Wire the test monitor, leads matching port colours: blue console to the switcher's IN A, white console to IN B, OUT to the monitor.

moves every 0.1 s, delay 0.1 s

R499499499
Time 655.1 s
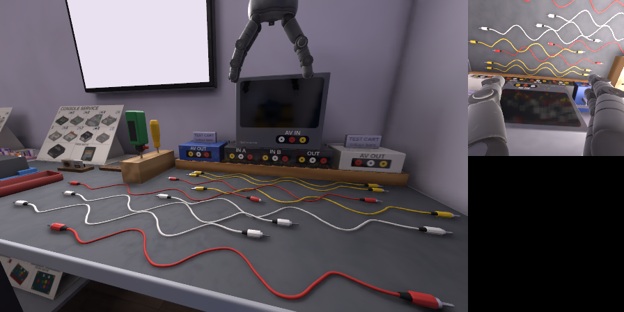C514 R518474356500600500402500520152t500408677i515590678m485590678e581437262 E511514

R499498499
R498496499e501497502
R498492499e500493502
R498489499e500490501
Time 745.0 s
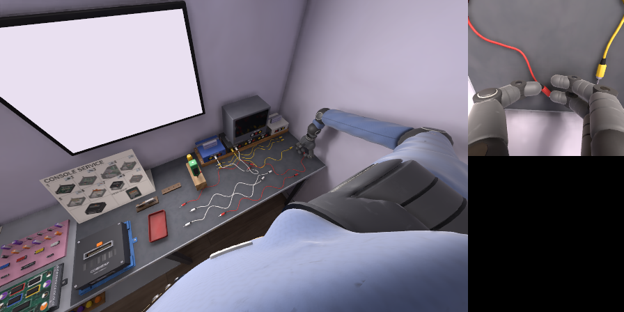C552 R625729429509599505454499589015t500480659i515518661m485518661e653596332 E471552

R500498499
hold
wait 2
R499497498
hold
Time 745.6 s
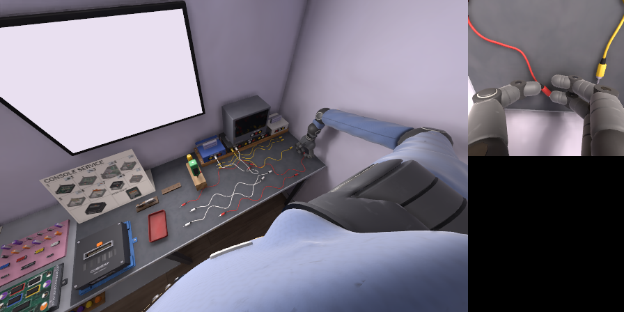C552 R626729429509599505454499589016t500480659i515518661m485519660e653596332 E471552

hold
hold
R500492499
R498485500500499500500
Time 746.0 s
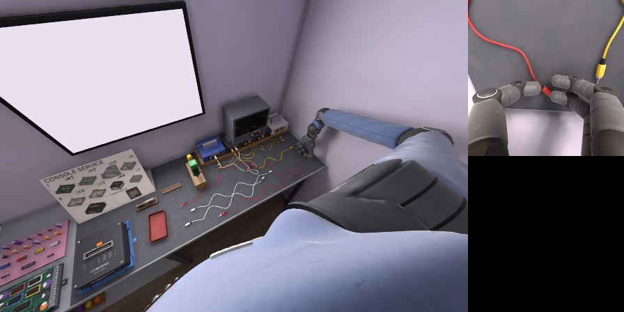C552 R625728429509599505454499589016t500480659i515518661m485519660e653596332 E471552

R490481506500497500500
R480481514500496500500
R470485522500495500500
R463490527500493500500
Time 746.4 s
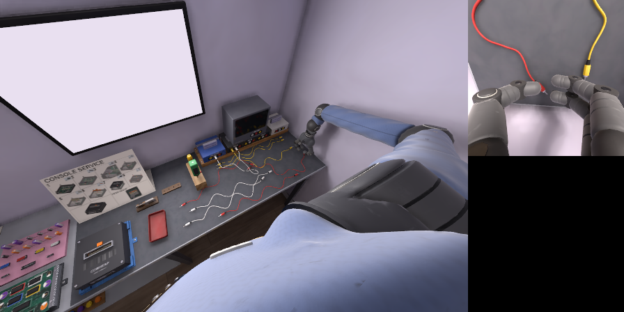C552 R621722433508599506450499587016t500480659i515518661m485519660e652595334 E471552

R464497526500493500500
R470503522500494499500
R482509512500496499500
R492512503
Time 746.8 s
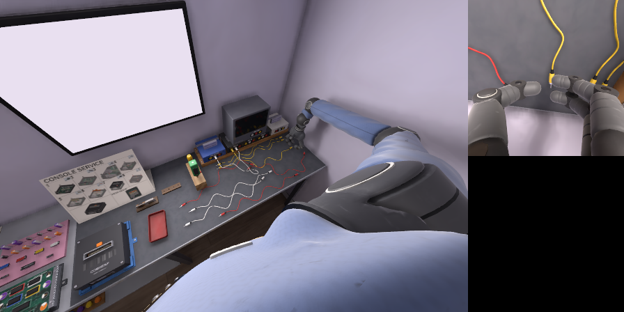C552 R607721444508600506442499581016t500480659i515518661m485519660e641605342 E471552

R499507500501499500500
R499502498
hold
hold
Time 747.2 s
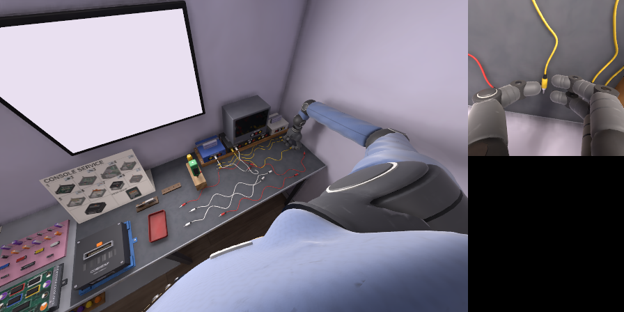C552 R605725445508599506440500580016t500480659i515518661m485519660e639608343 E471552

hold
R500498499e498496505
R500498499e499489508
Re500487508
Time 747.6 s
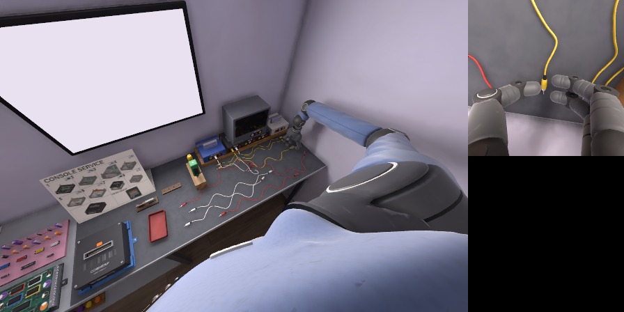C552 R605725445508599506440500580016t500480659i515518661m485519660e639607343 E471552

Re500487508
R500498498e499487509
Re498488509
Re498489508
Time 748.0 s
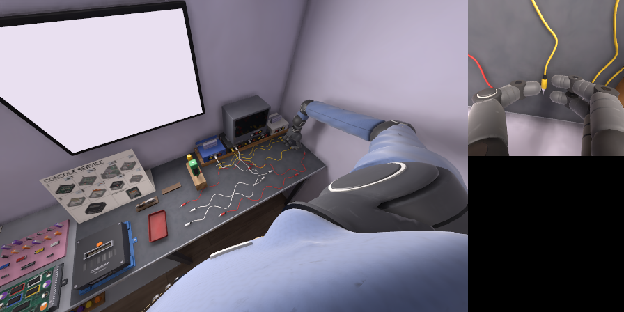C552 R605725446508599507440500580016t500480659i515518661m485519660e640600346 E471552

Re498490507
R500498498e497490508
Re497490508
Re497491507
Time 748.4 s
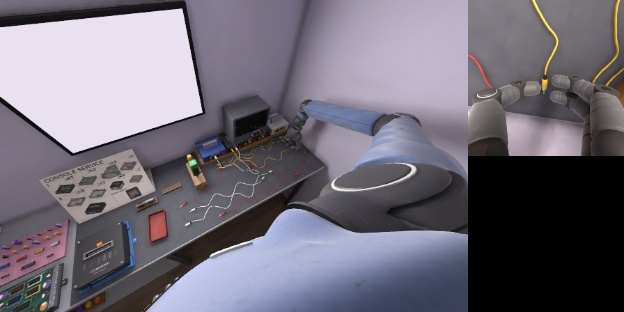C552 R605725446508599507440499580016t500480659i515518661m485519660e641594349 E471552

Re496492508
R500498498e496492508
Re496492507
Re496491507
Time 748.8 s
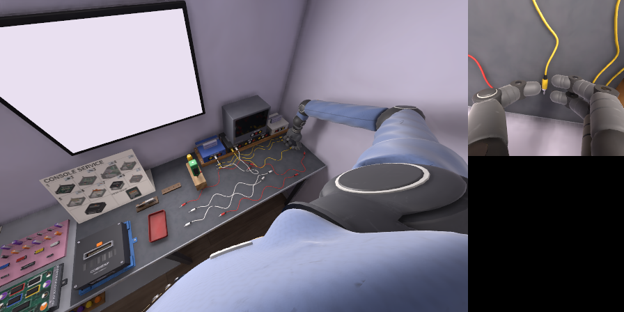C552 R605725446508599507440499580016t500480659i515518661m485519660e640588352 E471552

R499498498e495493508
Re495495507
Re494494508
R500498499e494493508
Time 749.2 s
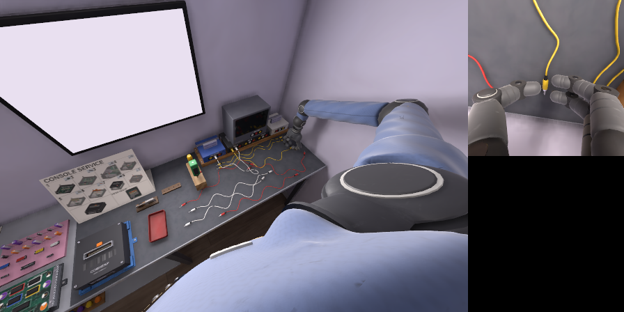C552 R605725445508599507440499580016t500480659i515518661m485519660e640584354 E471552

Re494493508
R500498498e495494507
R500498498e494494508
Re493493509
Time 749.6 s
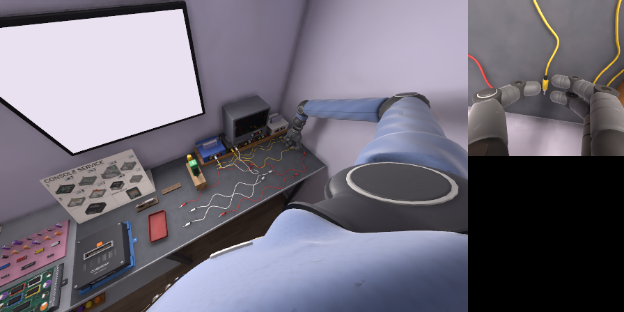C552 R605725446508599507440499580016t500480659i515518661m485519660e639579356 E471552

hold
R499498498e493495508
Re493493508
R499498499500501500500e491493510
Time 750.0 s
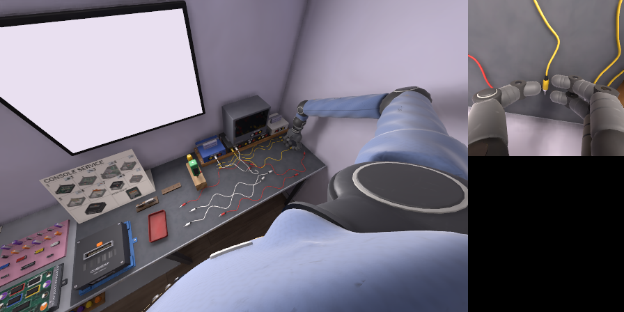C552 R605725445508599507440499580016t500480659i515518661m485519660e638575358 E471552

Re492495508
hold
hold
hold
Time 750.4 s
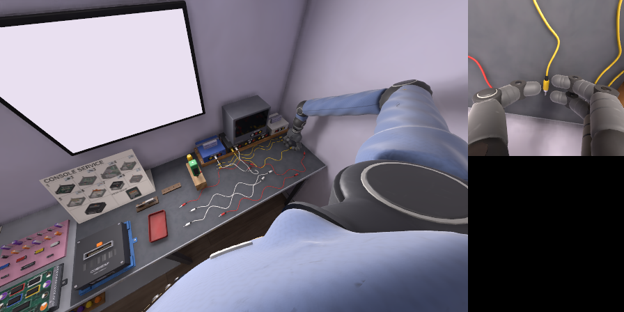C552 R605725445508599507441499580016t500480659i515518661m485519660e637572360 E471552

R500501499
R499504499
R499507499
R499507499499501500500
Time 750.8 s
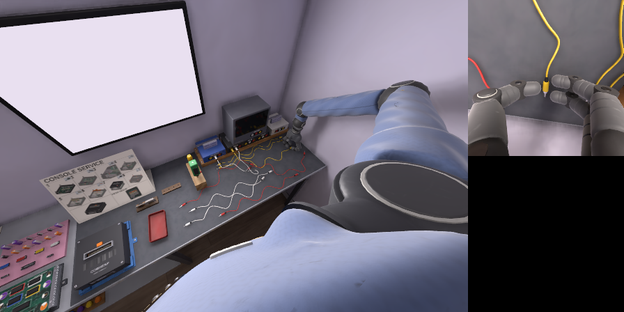C552 R605727446508599507440500580016t500480659i515518661m485519660e636573361 E471552

R500506499
R500505499500500500500
R500504498
R500502498
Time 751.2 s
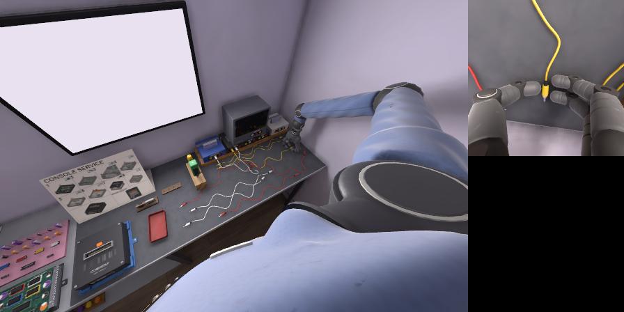C552 R605730446508600506441500581016t500480659i515518661m485519660e634575362 E471552

hold
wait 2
R500498499t500507500i500495501m500495500
R500496499500499500500
R500496499500498500500m500495500
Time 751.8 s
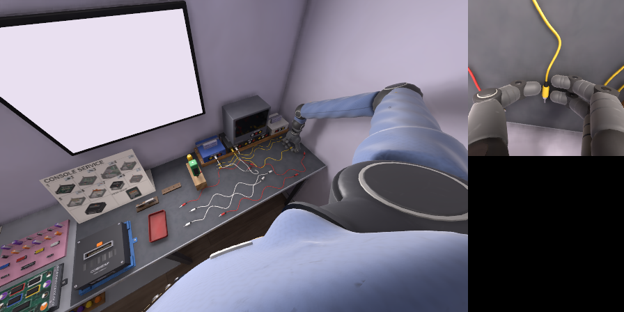C552 R605731446508600506441500581014t500481659i515517660m485518660e634575362 E471552

R499497499501498500500t500504500i500494500m500495500
Rt500503500i500494500m500495500
R499498499500499500500t500498499i500494499m500499499
Rt500503498i500496498m500496498
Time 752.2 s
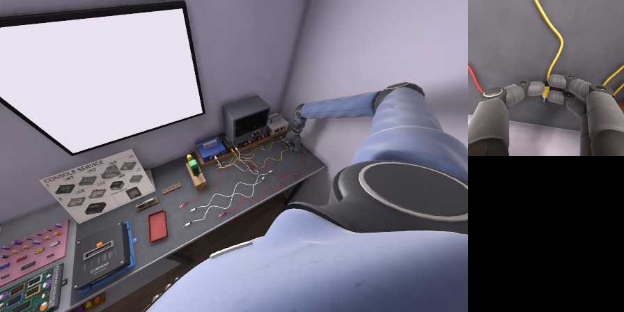C552 R605730446508599506439500579003t500487660i515512661m485513661e634575361 E471552

R500499498500499500500t500504497m500496498
Ri500498498
Rt500505498
R500498499i500497498m500495498
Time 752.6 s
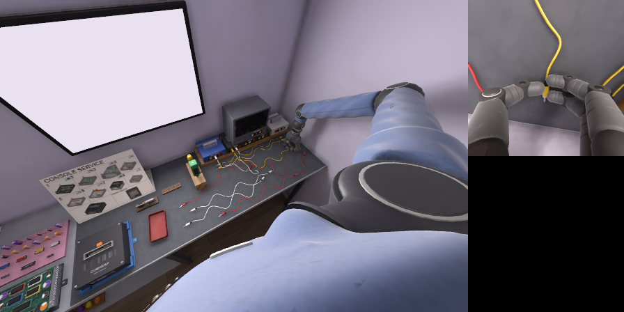C552 R605730446508600506438500578002t500486659i515510661m485513661e635575362 E471552

R498493498t500506497
R496485497500499499500
R493473496500498499500i500496497m500494497e503489500
R491463493500497500500e507484498
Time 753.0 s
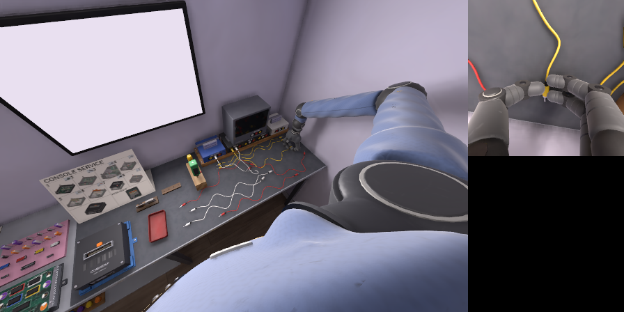C552 R604728445508599506437500578002t500487659i515510661m485513661e635573361 E471552

R485454484500494500500t500507496i500495497m500493496
R481451472499492499500
R478458457499490498500t500508495i500494496m500492496
R476471445498489498500
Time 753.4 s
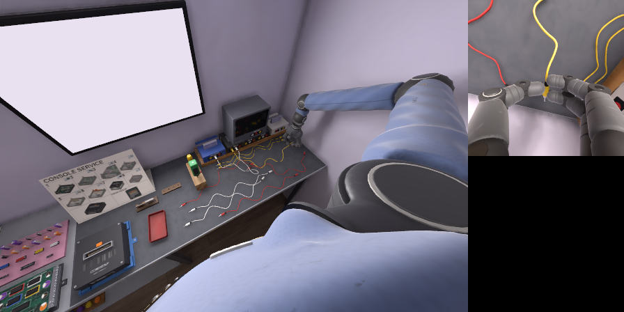C552 R598709439508599507431500573002t500487659i515510661m485513661e643564355 E471552

R475480439498489498500
R474484437498488499500t500509494i500493495m500491495
R473487438498488499500
R470488437498489499500t500510494i500492495m500490495
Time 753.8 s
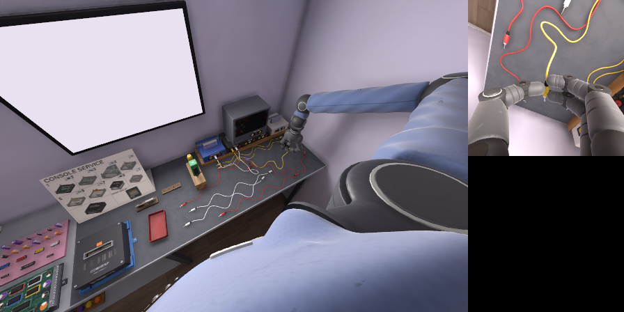C552 R588699415510599508420503560002t500487659i515510660m485513661e652560346 E471552

R467489438498489499500
R466490438498489498500t500511493i500491495m500489494e498499503
R465491440499490498500
R463491441499490499500
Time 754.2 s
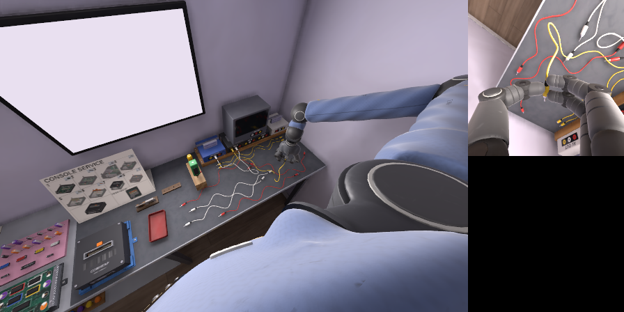C552 R574695389511599509411505545002t500487659i515510660m485513661e654560344 E471552

R461492442498489499500t500513493i500490494m500488494
R457493445498489498500e474512529
R453498457498489498500t500514491m500487493e461515539
R448502469498489498500i500489493e451518545
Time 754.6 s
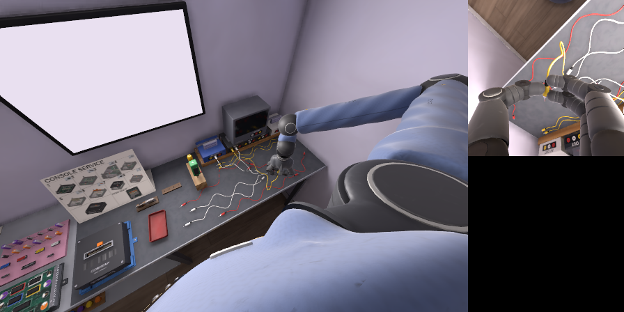C552 R557692364511599510405508531002t500487659i515510661m485513661e646564353 E471552

R445506478498490498500e443521546
R445507487499491499500t500515490i500488492m500485492e442518541
R446508491499491499500
R446508492499491499500
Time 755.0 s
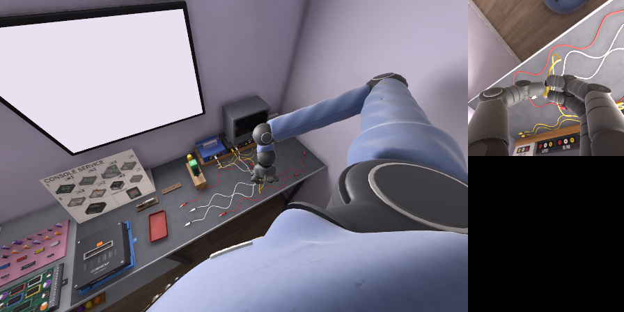C552 R535694355511599510402510515002t500487659i515510661m485513661e621572373 E471552

R444509493499490499500t500516489i500487491m500484491
R443510501499489498500
R442510510500488498500e439508521
R445509521500486499500t500517488i500486491m500483490e443490519
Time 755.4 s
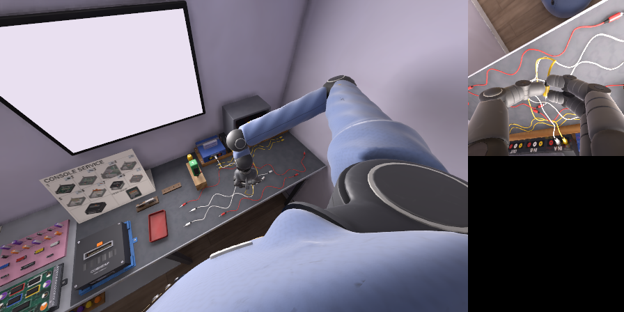C552 R511699353512599510401512500002t500487659i515510661m485513661e592580386 E471552

R452507534500486499500e458487513
R457506544499486499500e472493507
R461506547499485499500e478496505
R462507549499485499500e469482508
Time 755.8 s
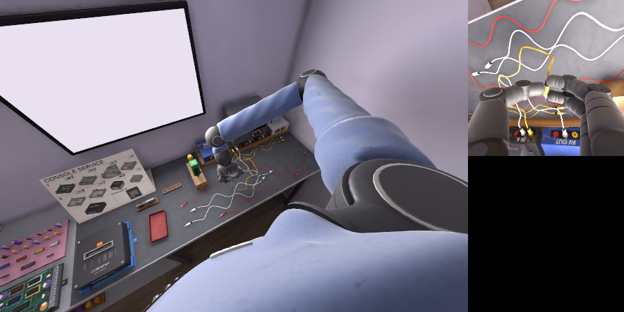C552 R490703368513598512403515479002t500487659i515510661m485513661e571577393 E471552

R461509548500486499500e456469510
R460510546500487499500e458478507
R463513538500490500500e467497502
R471515528500493500500
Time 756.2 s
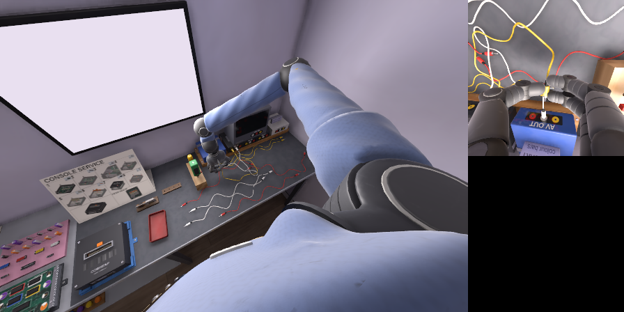C552 R472708389513598513410517459002t500487659i515510661m485513661e553568397 E471552

R480512519501496501500
R488508510501498501500
R495503503
R498500499
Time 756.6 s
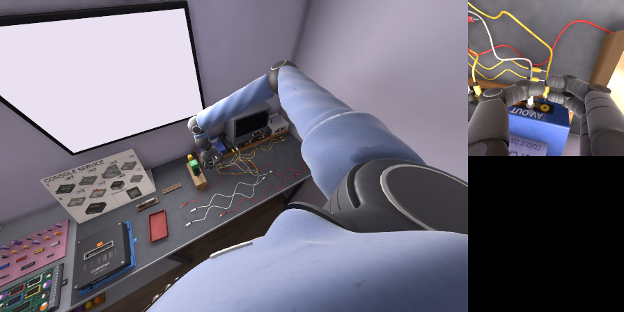C552 R463714399512598514414518453002t500487659i515510661m485513661e545571396 E471552

hold
hold
R499498500502500501500
R499498502
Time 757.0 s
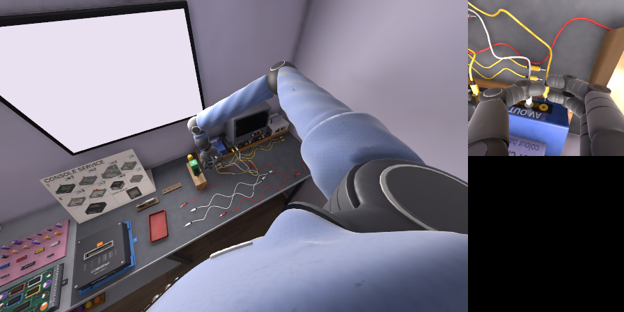C552 R463714399512598514414517453002t500487659i515510661m485513661e544572397 E471552

R499498503502500501500
R498498503503500501500
R498498502503500501500
R498498502502500501500
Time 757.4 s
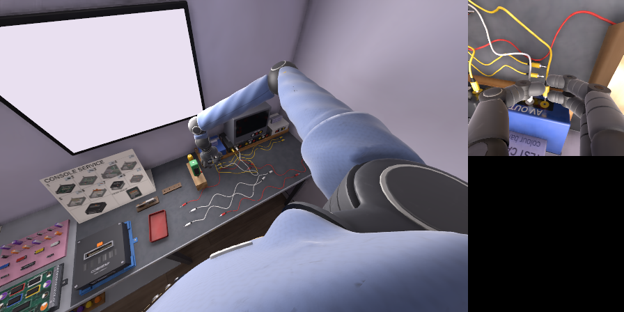C552 R462714401510598518413518453002t500487659i515510661m485513661e545571396 E471552

R498499503502500501500
R497500503
R497500503
R497499504
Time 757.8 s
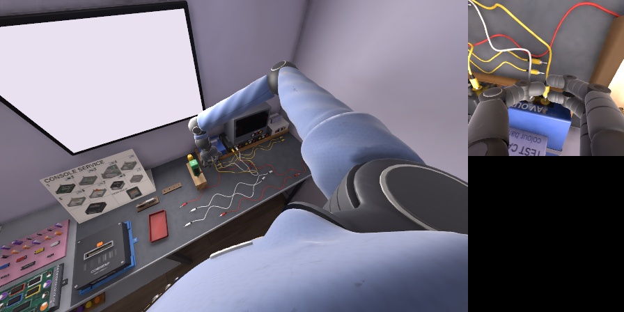C552 R461714403509598520413518454002t500487659i515510661m485513661e545572397 E471552

R497498505
R495497507
R494497509
R494496509e494498500
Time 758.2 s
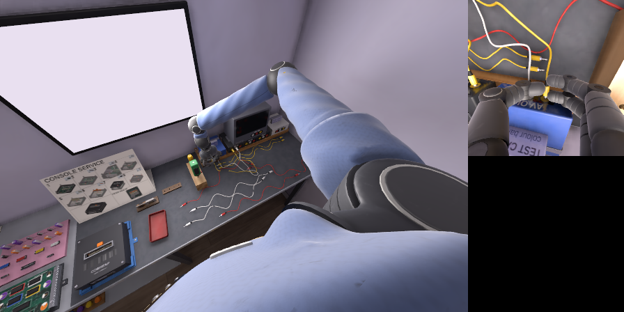C552 R460714405509598520413518453002t500487659i515510661m485513661e544572397 E471552

hold
hold
R497497504
hold
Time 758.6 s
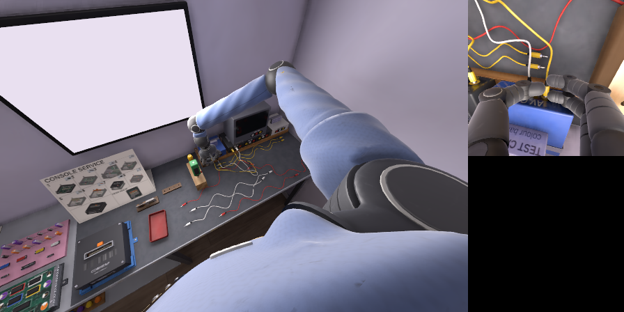C552 R459714407509598520413518453002t500487659i515510661m485513662e542571397 E471552

hold
R499497500
R501497496
R502497495
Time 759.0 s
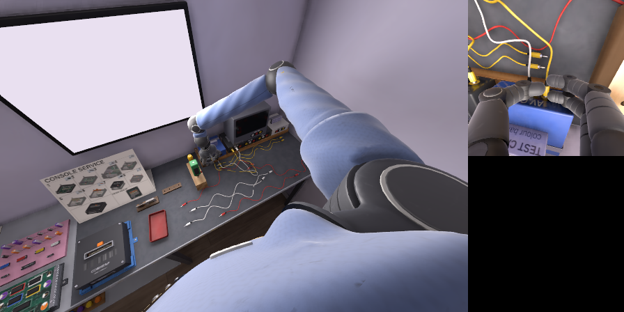C552 R459714407509598520413518453002t500487659i515510661m485513662e543571397 E471552

hold
R501497495
hold
Rt500517488i500485490
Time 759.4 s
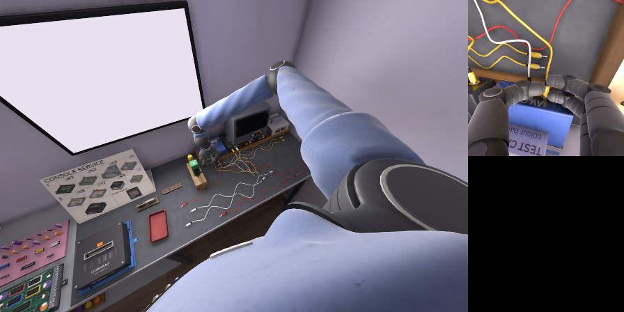C552 R460714405509598520413518454002t500488659i515510661m485513662e544571396 E471552

R501498496t500512491i500491493m500488492
R500498497t500501497i500501497m500497496
Rt500493500i500508499m500504498
Rt500492501i500509500m500505499
